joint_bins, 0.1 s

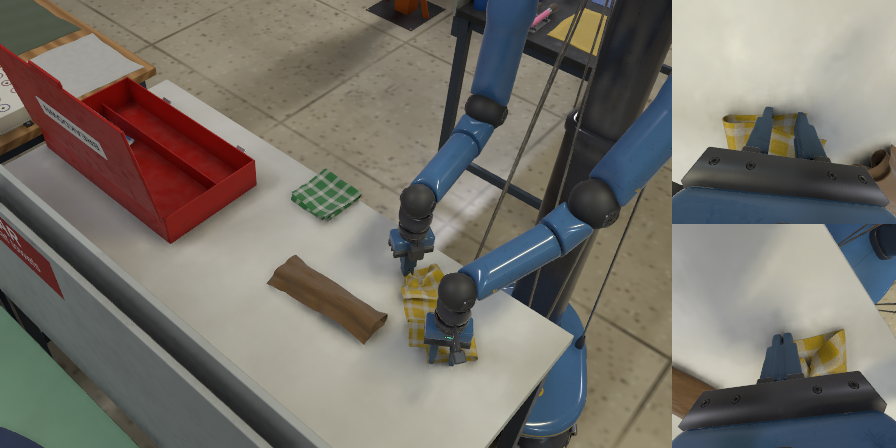R joints -8 -4 91 0 -87 -48, 405 -167 14, 1 0 -100, -83 55 -1, 3. L joints -20 27 49 0 -76 -124, 547 43 14, 0 0 -100, 59 -81 0, 32. Torso joints 828. Base. Camera 1347 427 1305, -52 -46 -72, -68 73 3

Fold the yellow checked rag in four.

128 128 128 128 128 128 0 128 128 128 128 128 128 68 128 128 128 128
